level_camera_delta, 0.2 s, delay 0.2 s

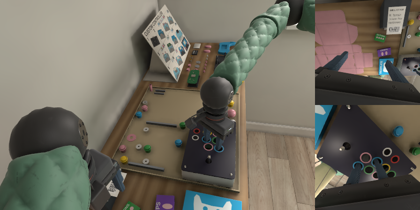R 120 582 466, 0 100 0, -61 0 80, 39. L -158 404 177, 0 100 0, 53 0 85, 110. Base. Camera 1447, -7 65 76, 99 11 0

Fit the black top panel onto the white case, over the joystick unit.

R500502500501500500515 L500500500500500500500 B500500500
